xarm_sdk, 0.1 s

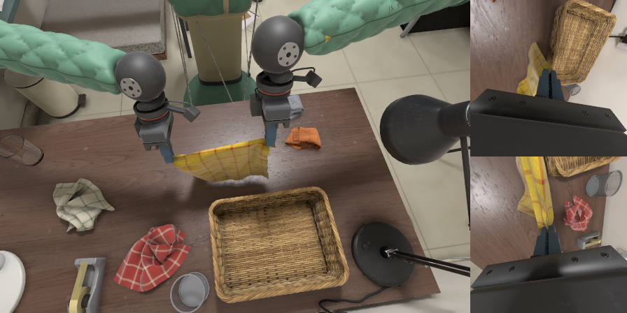R 751 -133 204, 37 1 -93, 93 0 37, 3. L 751 111 252, 37 0 -93, 93 0 37, 3. Base. Camera 997 16 740, -40 2 -92, 9 100 -1
right.set_servo_cartesian([751.3, -132.9, 203.9, 158.1, -0.4, 89.9])
right.set_gripper_position(22)
left.set_servo_cartesian([751.3, 111.4, 251.7, 158.0, 0.2, 89.9])
left.set_gripper_position(22)
base.move(0.0, 0.0, 0.0)

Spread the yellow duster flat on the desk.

right.set_servo_cartesian([742.0, -133.9, 183.4, 158.1, -0.2, 89.8])
right.set_gripper_position(5)
left.set_servo_cartesian([739.2, 111.3, 230.4, 158.1, 0.2, 89.9])
left.set_gripper_position(41)
